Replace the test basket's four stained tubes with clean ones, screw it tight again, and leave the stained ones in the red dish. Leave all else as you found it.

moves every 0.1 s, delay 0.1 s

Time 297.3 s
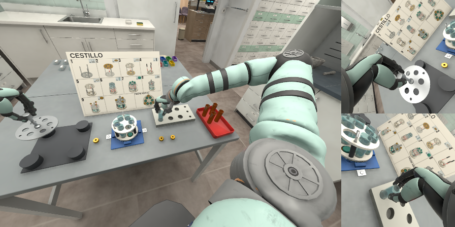C545 R497604353500600500429500570021t513523605i520556605m505557605e581530327 L399574312500600500511500401011t513474604i520451605m505450605e383518217

hold
hold
hold
hold
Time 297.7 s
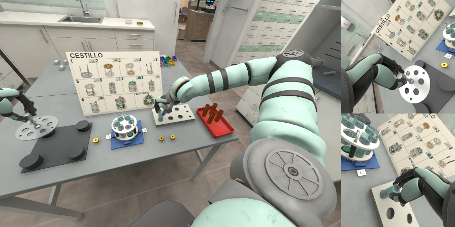C545 R497604353500600500429500570019t513524604i520555605m505556605e581530327 L399574312500600500511500401011t513474604i520451605m505450605e383518217

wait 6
R500489499
R500480499
R500474498
R501469499
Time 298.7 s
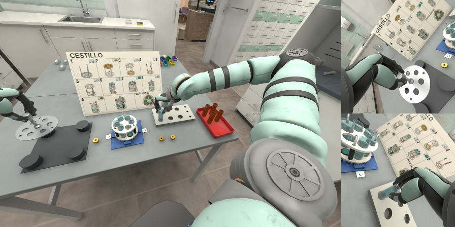C545 R497601353500600500428500570019t513524604i520555605m505556605e582529325 L399574312500600500511500401011t513474604i520451605m505450605e383518217

R500461499
R499454498
R493455491501500501500
R484461483503500503500
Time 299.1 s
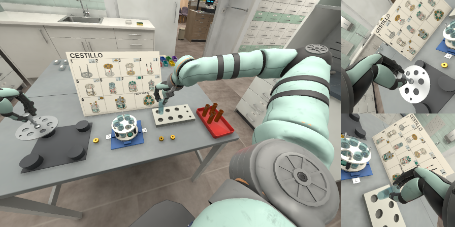C545 R496584353500600500428500570019t513524604i520555605m505556605e585525322 L399574312500600500511500401011t513474604i520451605m505450605e383518217

R474477474504500505500
R467492467505500506500
R463499464506500506500e466492516 Lt502490497
R463500464507500507500e460489515
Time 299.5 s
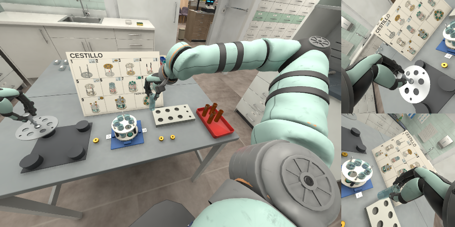C545 R486574343493600506429491570019t513524604i520555605m505556605e579522325 L399574312500600500511500401011t513474604i520451605m505450605e383518218

R466500466506500507500e459493514
R471499469505500506500e459496512
R478499476504499505500e467497508
R486499483502499503500
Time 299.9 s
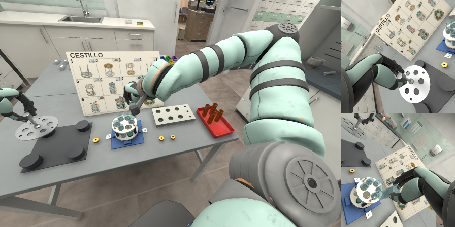C545 R470575329485598516430478568019t513524604i520555605m505556605e562518331 L399574312500600500511500401011t513474604i520451605m505450605e383518217

R493499491501500502500
hold
hold
hold
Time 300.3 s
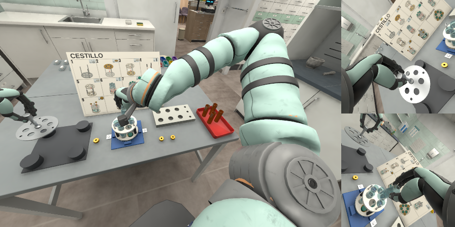C545 R466575325481597518431474568019t513524604i520555605m505556605e556517332 L399574312500600500511500401011t513474604i520451605m505450605e383518217

hold
R501508499
R501517499t502512497m500494498
R501519499
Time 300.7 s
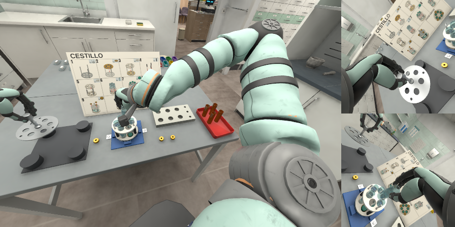C545 R466577325481597518431474568019t513524604i520555605m505556605e555518333 L399574312500600500511500401011t513474604i520451605m505450605e383518218

R501517499501500500500
R501512499
R501507498
R501503498
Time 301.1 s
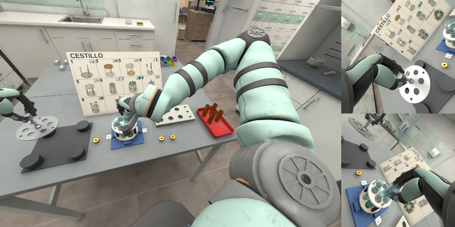C545 R466584325482597518431474567019t513524604i520555605m506556605e553523335 L399574312500600500511500401011t513474604i520451605m505450605e383518217

R501501499
R502500498
R503499496
R504499496
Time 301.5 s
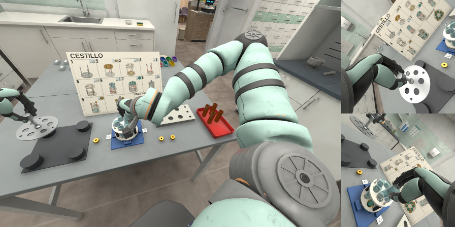C545 R466586325481597518431474567019t513524605i520555605m506556605e552524335 L399574312500600500511500401011t513474604i520451605m505450605e383518217

R503499497
R500499499498500497500
R498498502495500495500
R496498504493500494500
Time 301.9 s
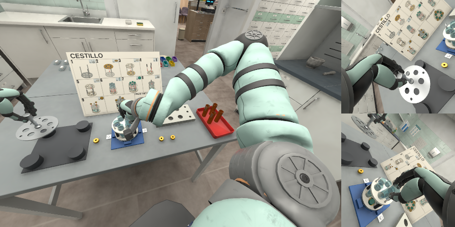C545 R467586324483597517431476568019t513524605i520555605m506556605e552524335 L399574312500600500511500401011t513474604i520451605m505450605e383518217

R495498504493500493500
R494498504493500492500 Lt500490498
R495499504493500493500
R496501503495500495500
